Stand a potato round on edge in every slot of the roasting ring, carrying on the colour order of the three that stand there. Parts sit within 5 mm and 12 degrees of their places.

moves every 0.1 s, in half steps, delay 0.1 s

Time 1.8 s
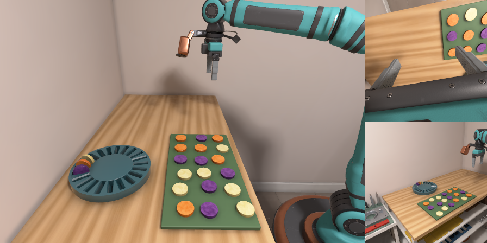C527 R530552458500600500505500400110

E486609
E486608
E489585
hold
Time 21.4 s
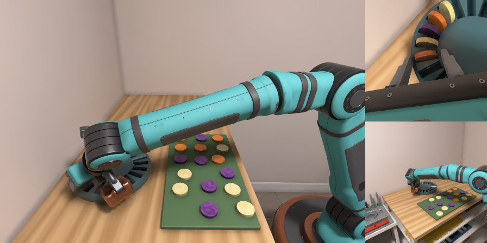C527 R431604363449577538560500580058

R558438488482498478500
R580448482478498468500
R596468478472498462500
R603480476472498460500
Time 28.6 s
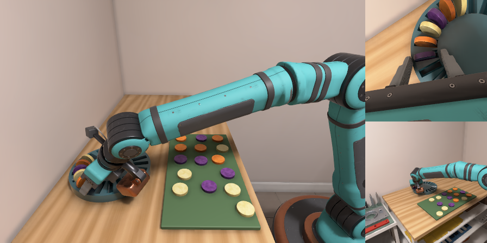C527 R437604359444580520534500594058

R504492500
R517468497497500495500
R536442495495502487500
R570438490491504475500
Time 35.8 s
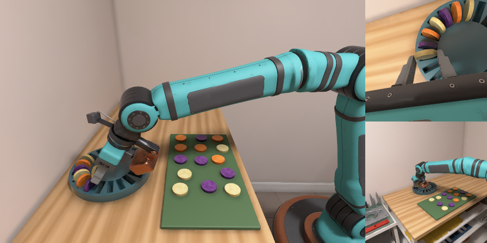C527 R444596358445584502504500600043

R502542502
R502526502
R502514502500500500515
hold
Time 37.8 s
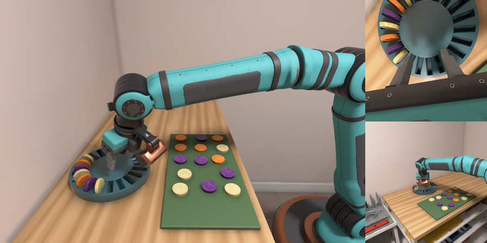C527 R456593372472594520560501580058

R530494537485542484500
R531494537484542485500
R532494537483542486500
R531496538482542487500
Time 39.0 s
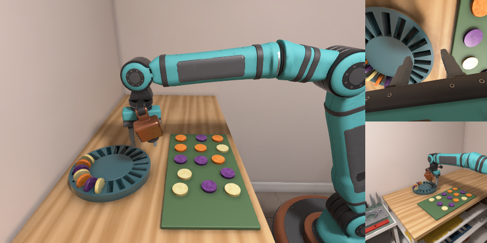C527 R470593391500600497599500517058

R531500539478542499500
R531498537478542500500
R530500537480540501500
R528500538480540504500
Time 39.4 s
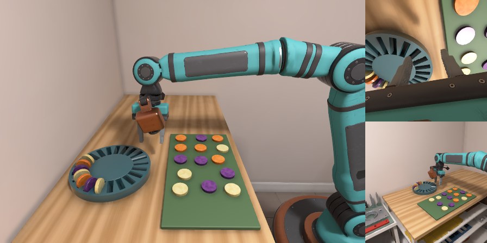C527 R475593398498599484600500491058

R531502538480542505500
R531500539479542507500
R531502537479542508500
R529502538479542509500
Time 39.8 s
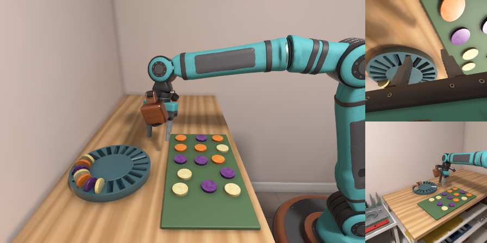C527 R480594405490596473594500467058

R529502537482542509500
R530502536482542510500
R530502537483542511500
R532504538484540512500
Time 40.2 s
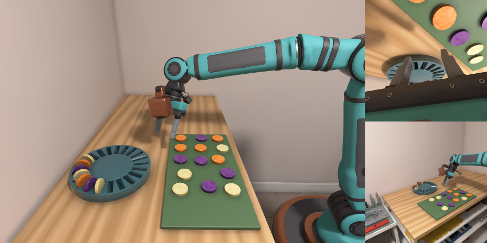C527 R485595411477591466583500444058

R530504538485540515500
R530506538486542516500
R531506537487542516500
R531506537488542517500
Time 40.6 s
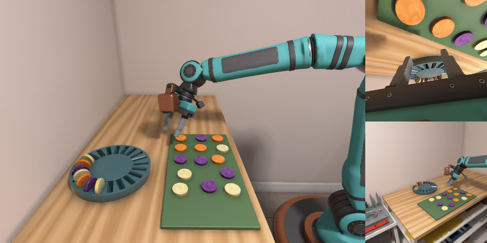C527 R490596418461585465567500426058

R530508537489542518500
R531510537490542518500
R530514535491542519500
R529520531492542519500
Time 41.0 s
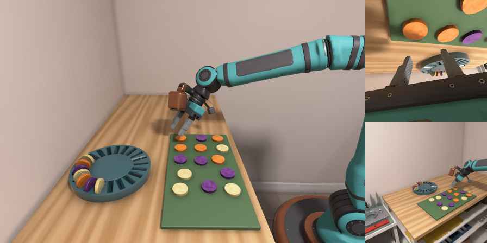C527 R495598425445578471546500411058

R523524526493540520500
R517518518496528514500
hold
hold
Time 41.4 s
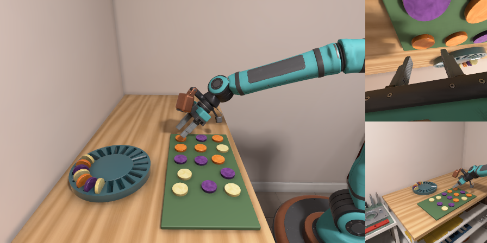C527 R498601429432571481527500404058

hold
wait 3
R500496496
R501496494
hold
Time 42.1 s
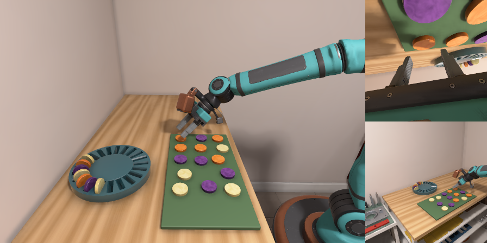C527 R498602429432571482526500403058

hold
hold
R502518501498500513500
R502534501496502522500
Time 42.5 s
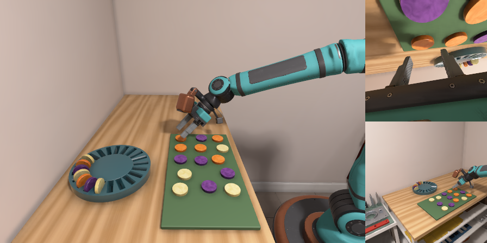C527 R498601429432571482526500403058

R503538504496502521500
R504524502
R502510501498500504500
hold
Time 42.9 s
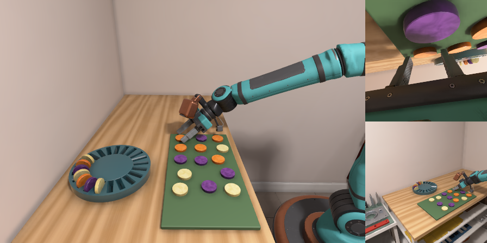C527 R498607429425563481525501403058

hold
R503498499500500500482
hold
hold
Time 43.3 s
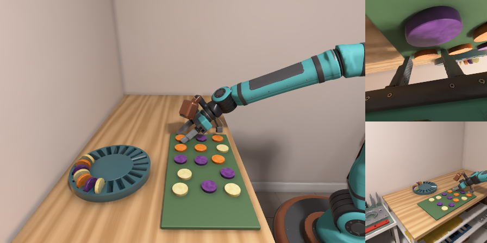C527 R498608429425563480525500403050

hold
R501492498
R501468498501504498500
R501442498502510496497
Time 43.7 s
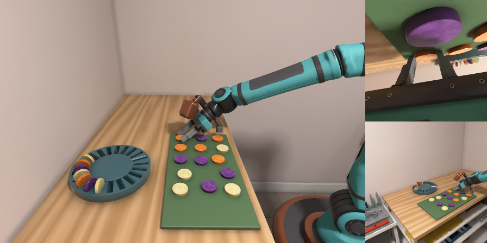C527 R498608429425563480525500403042

R500432496503522490500
R497438492503534486500
R495452487502540481500
R490456486503542482500
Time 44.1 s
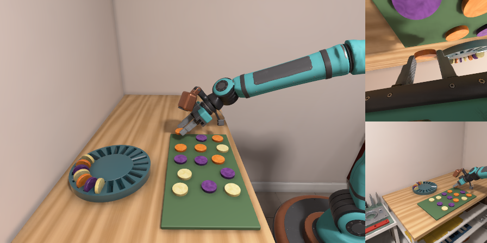C527 R498598429426567489515500401042

R487460481501542482500
R485462478500544482500
R482466475497544481500
R480468472496544482500
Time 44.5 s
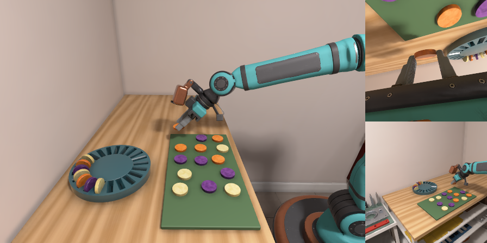C527 R496592426434575507490500400042

R479474470494544482500
R478476469495544482500
R478480466494544483500
R477482466493544483500
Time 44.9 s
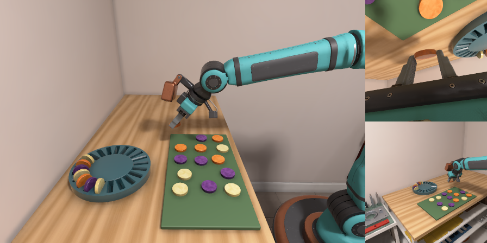C527 R492587421447582520465500406042

R478484465489544484500
R477484466488544485500
R478486466486544484500
R476488463487542484500
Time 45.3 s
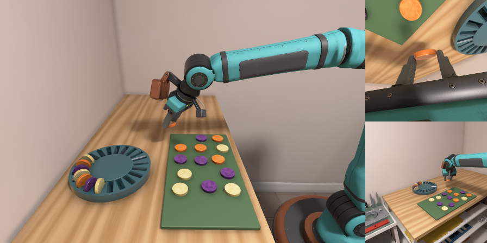C527 R488585415461588527442500419042

R477490463486542485500
R476492463486542488500
R477494464484542487500
R476494464483542489500
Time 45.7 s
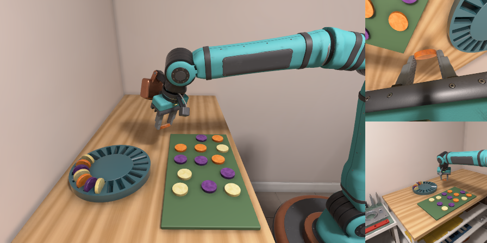C527 R483583409476593528423499436042

R476494463482542490500
R476496462482542491500
R477496461481544492500
R477496462482544492500
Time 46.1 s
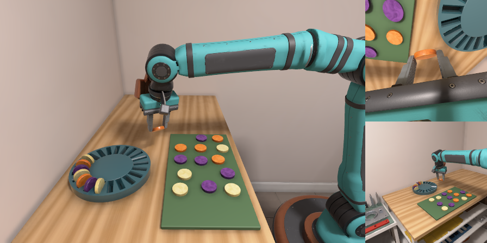C527 R479583402489597522409499458042

R477498463481542493500
R478498462481542495500
R478500462480542498500
R477498462480542500500
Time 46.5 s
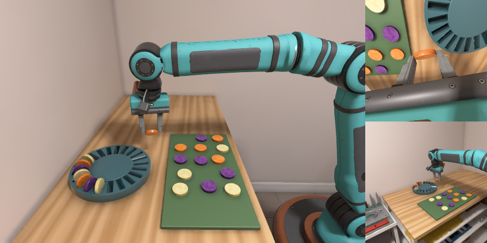C527 R475583396497599513401500483042

R477500462480542501500
R478502462480542501500
R478502462480544502500
R477502462480544504500
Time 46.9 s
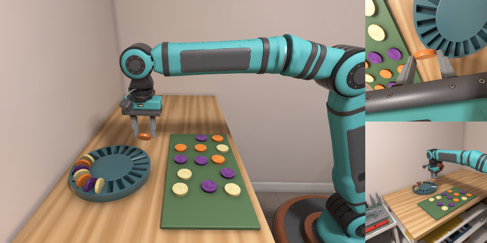C527 R470583389499600502400499508042

R476502461481542505500
R476502460479542507500
R477502461480542508500
R478504461480542510500
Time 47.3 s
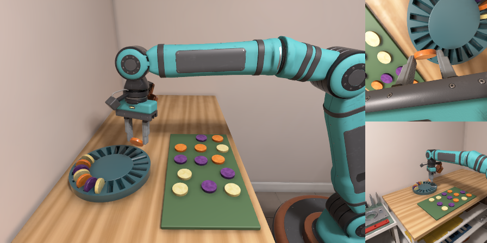C527 R466584383496599491406499534042

R477504462482542509500
R478506462483542510500
R477506462483544511500
R478508462486544514500
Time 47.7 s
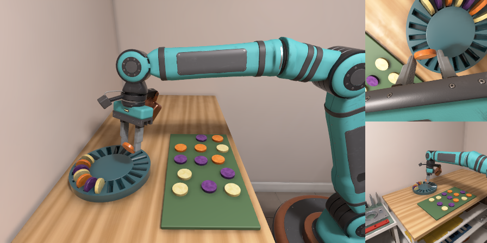C527 R462585376487597482418500557042

R478508461487542515500
R477510460485542516500
R477510461486542517500
R478510462487542518500
